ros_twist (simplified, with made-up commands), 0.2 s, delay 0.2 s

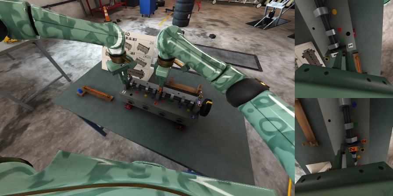R 499 -9 167, 0 0 -100, -98 22 0, 12. L 497 189 167, 0 0 -100, -73 68 0, 12. Base. Camera 133 11 530, 59 9 -80, 15 -99 0

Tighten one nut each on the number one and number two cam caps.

right_twist: {linear: {x: 0.000, y: 0.000, z: 0.000}, angular: {x: -0.01, y: 0.01, z: -1.07}}
right_gripper: {position: 0.000}
left_twist: {linear: {x: 0.000, y: 0.000, z: 0.000}, angular: {x: 0.01, y: 0.01, z: -1.07}}
left_gripper: {position: 0.000}
cmd_vel: {linear: {x: 0.000, y: 0.000}, angular: {z: 0.00}}
